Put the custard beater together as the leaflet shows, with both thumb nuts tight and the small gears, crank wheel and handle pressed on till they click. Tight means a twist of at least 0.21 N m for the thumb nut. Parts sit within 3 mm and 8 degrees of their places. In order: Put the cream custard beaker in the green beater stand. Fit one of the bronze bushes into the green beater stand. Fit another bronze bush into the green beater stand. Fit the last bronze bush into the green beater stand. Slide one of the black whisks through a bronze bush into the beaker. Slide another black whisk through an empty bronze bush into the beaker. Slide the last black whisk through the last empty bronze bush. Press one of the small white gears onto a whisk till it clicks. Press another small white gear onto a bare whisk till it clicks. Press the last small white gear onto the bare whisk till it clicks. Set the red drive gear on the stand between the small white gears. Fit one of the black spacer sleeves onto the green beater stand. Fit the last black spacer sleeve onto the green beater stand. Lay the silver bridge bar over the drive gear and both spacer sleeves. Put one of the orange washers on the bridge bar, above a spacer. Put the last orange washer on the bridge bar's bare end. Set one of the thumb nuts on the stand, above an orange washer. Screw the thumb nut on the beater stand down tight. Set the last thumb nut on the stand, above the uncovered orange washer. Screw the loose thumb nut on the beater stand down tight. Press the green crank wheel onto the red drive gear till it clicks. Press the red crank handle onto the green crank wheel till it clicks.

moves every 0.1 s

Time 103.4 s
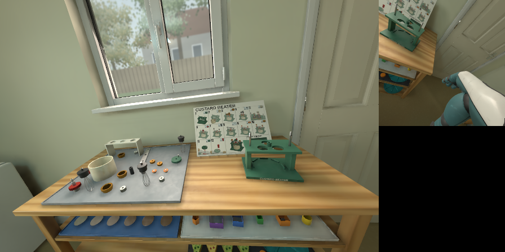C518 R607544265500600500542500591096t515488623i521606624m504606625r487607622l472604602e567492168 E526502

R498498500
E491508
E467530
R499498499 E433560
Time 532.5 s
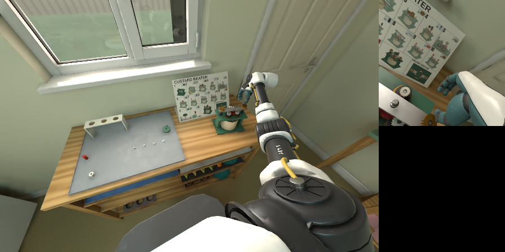C549 R582627420499600500482500598037t509523623i524575626m507575625r490540566l479539560e568587318 E475548

R505500491t501483501
R502500492t504488500
R500498492t506495500
R500498493t506501500
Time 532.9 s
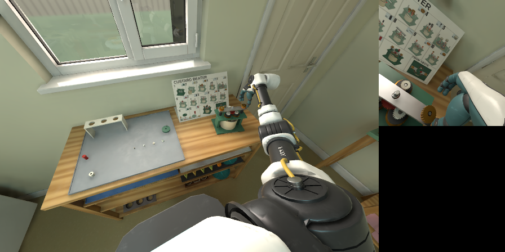C549 R584628418500600500481500598053t509506624i524575626m507575625r490540566l479539560e570589317 E475548

R500498493t506505501
R500498493t506508501
R498498492t506509501
R496498492t506509500
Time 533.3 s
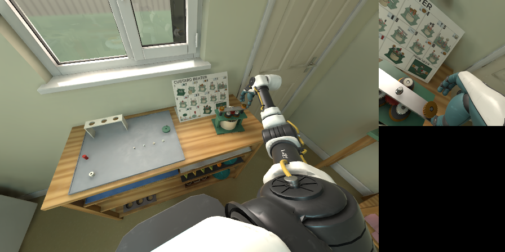C549 R584628416500600500481500598047t512512625i524575626m507575625r490540566l479539560e574590314 E475548

R495498493t506508500
R494498494t507507499
R492498495t507507499
R491498496t507508499
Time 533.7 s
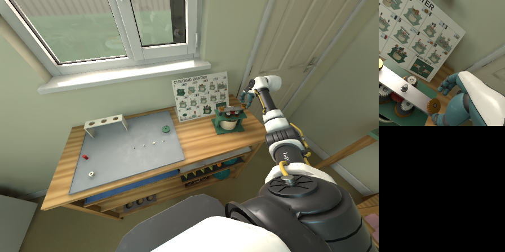C549 R583628413500600500481500598044t513515624i524575626m507575625r490540566l479539560e576591312 E475548

R491498498t508508500
R491497499t507510499
R491497501t506511499
R492498502t504512499
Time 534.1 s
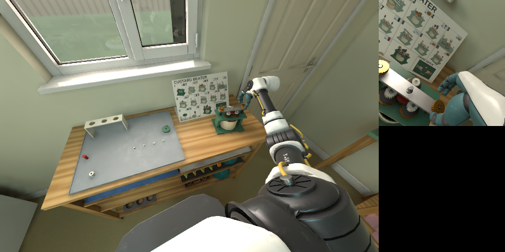C549 R580628413500600500481500598044t518515625i524575626m507575625r490540566l479539560e576592311 E475548

R493498503t502512499
R494498504t500512499
R495497505t498511498
R496497505t496510498
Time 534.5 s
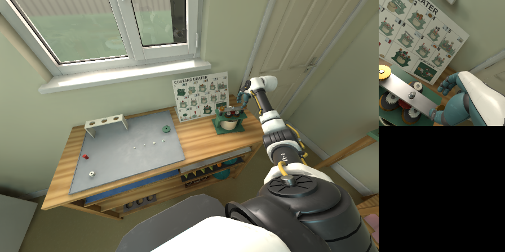C549 R578628414499600500481500598038t521521625i524575626m507575625r490540566l479539560e574593312 E475548

R497498505t495507498
R498498505t494505499
R500498505t493502500
R501497505t493500500
